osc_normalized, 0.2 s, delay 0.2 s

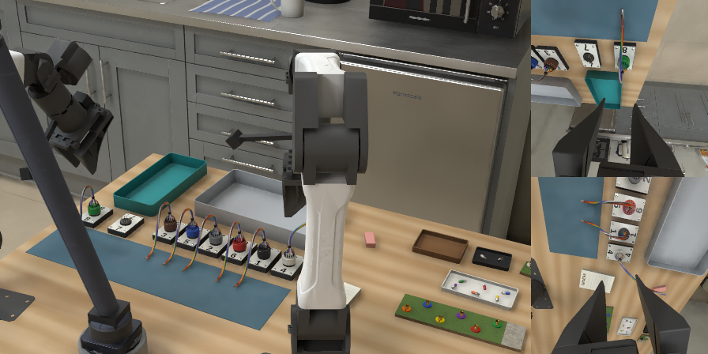R 314 -172 138, 3 -5 -100, 97 25 2, 47. L 335 242 127, 54 -13 -83, 28 96 3, 42. Camera -740 -488 778, 83 28 -47, 33 -95 1

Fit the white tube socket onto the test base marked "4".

[0.001, 0.001, 0.004, 0.000, 0.000, 0.000, -0.25, 0.000, 0.000, 0.000, 0.000, 0.000, 0.000, -0.12]
